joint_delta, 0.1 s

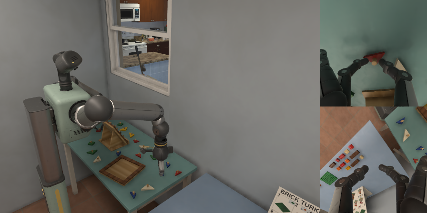R joints 24 124 -36 123 -66 21 50, 299 -541 345, 0 -1 -100, 50 87 -1, 24, tips 0 -21 145, 23 103 129, 0 20 147, -23 103 129. L joints 79 67 -123 73 -53 7 -93, 419 579 32, -8 2 -100, 97 -22 -8, 24, tips 0 22 145, 23 -103 129, 0 -20 146, -23 -103 129. Torso joints 816. Base. Camera -247 -1267 1091, 54 73 -41, 80 -59 1

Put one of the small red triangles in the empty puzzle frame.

R500500500500500500500501t500500500i500500500m500500500r500500500 L499497501499500500502499t500500499i500500500m500500500r500500500 B500500500
